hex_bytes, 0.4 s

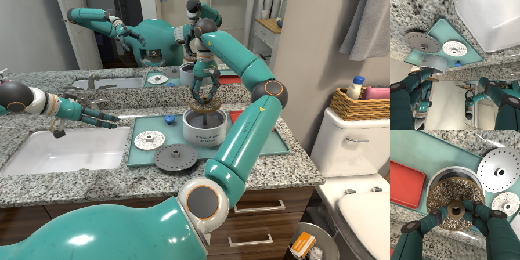R 34 406 758, 1 100 -1, -86 1 -50, 25, tips 0 -21 145, 12 21 147, -12 21 147. L -296 392 608, 54 62 57, -77 9 63, 92, tips 0 55 146, 12 -54 147, -12 -54 147. Base. Camera 581, -1 59 81, 100 1 0

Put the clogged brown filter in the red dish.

8416A679E800800800EB680080080080080080080080080080080080080080080045A800800800800800800800800800800800800
